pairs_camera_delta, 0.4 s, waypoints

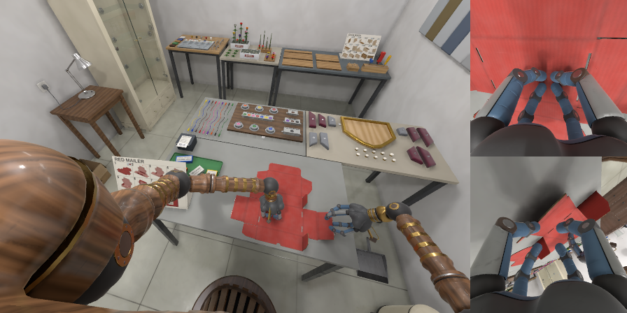R 508 338 952, -62 38 69, -75 -55 -37, 52, tips 0 -37 179, 35 0 179, 0 35 179, -35 0 179. L 215 326 1041, 19 67 72, -84 49 -23, 19, tips 0 19 178, 20 0 179, 0 -20 179, -19 1 179. Base. Camera 1030, 0 -64 -76

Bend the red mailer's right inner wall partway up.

R: position x=-35 y=-17 z=-5 rotation rx=+1.5 ry=-4.9 rz=+3.8 grip=-8 thumb thumb_x=+0 thumb_y=+8 thumb_z=-2 index index_x=+0 index_y=+0 index_z=+0 middle middle_x=+0 middle_y=+0 middle_z=+0 ring ring_x=+0 ring_y=+0 ring_z=+0 | L: position x=-1 y=+8 z=+8 rotation rx=+0.0 ry=+0.2 rz=-0.5 grip=+16 thumb thumb_x=+0 thumb_y=+15 thumb_z=+7 index index_x=+0 index_y=+0 index_z=+1 middle middle_x=+0 middle_y=+0 middle_z=+0 ring ring_x=-14 ring_y=-3 ring_z=+6 | base forward=-1 left=+1 turn_left=+0.1
